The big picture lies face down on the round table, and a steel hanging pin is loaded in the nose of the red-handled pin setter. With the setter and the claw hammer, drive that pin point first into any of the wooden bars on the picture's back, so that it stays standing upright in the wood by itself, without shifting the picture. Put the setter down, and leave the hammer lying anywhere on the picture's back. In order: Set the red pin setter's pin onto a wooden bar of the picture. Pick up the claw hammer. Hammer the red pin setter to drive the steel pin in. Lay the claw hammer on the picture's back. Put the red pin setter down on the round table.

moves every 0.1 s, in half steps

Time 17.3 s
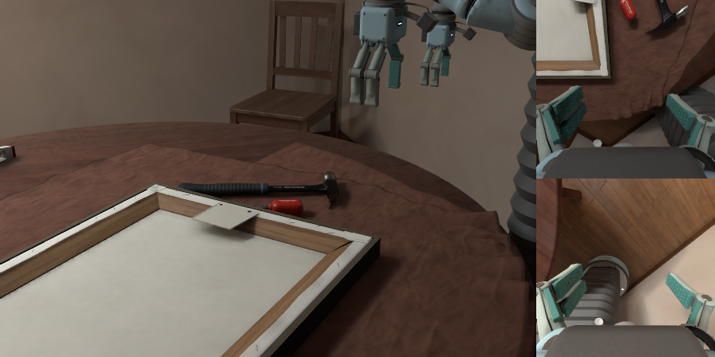C523 R610598651500600500552500585120e661547620 L546569503500600500552500585120e595532475

hold
L494498503500498502500
L472496513501486506500
L440490529505470511500
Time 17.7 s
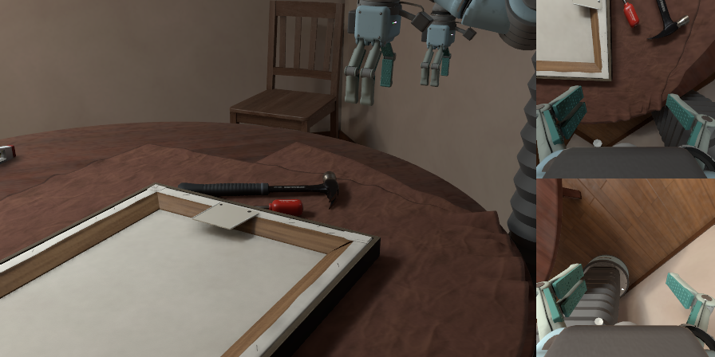C523 R610598651500600500552500585120e661547620 L541569505497600501546500589120e594533477

L411482547508458515500
L397472565508450519500
L399460580505448521500
L410448585502454518500
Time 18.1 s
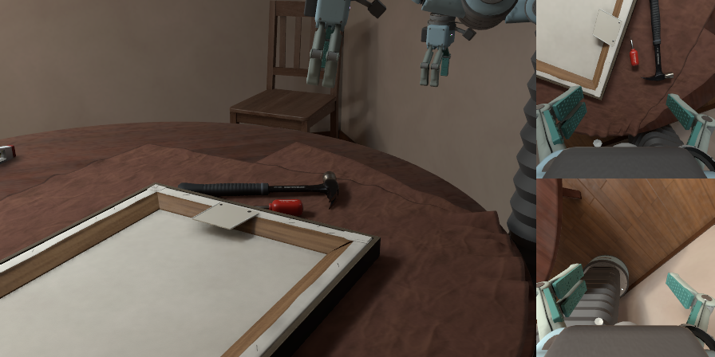C523 R610598651500600500552500585120e661547620 L520562519486599503511499599120e583529497

L433444580500466516500
L458452559498478512500
L480470532499488508500
L493488509499496506500
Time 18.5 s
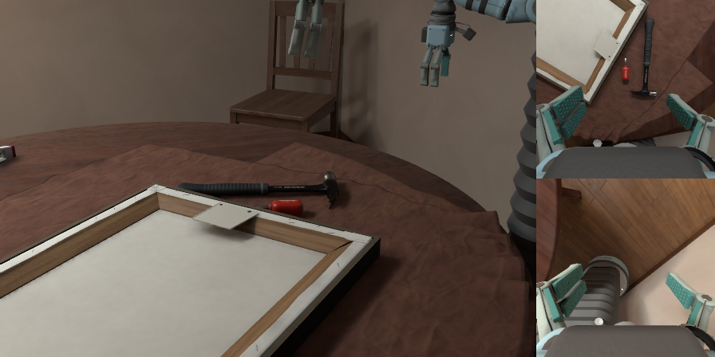C523 R610599652500600500552500585120e661547620 L513554529480598499497500600120e578520513

hold
hold
hold
L500500502
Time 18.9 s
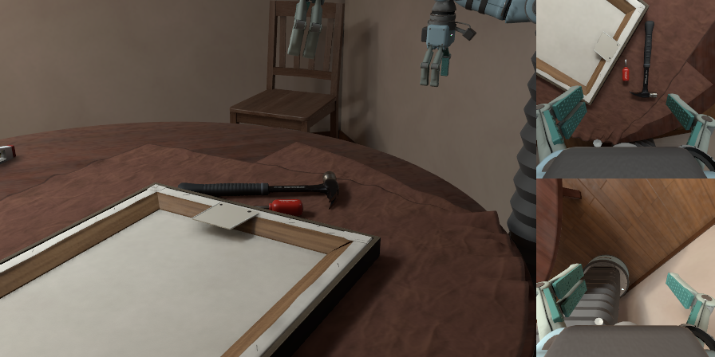C523 R610598651500600500552500585120e661547620 L513554529479598499497500600120e578520513

R502508500e500508500 L500506502e500508500
R502518500e500518500 L502516500e500518500
R500528500e500530500 L502528500e500530500
R500534500e500538500 L500536500e500536500
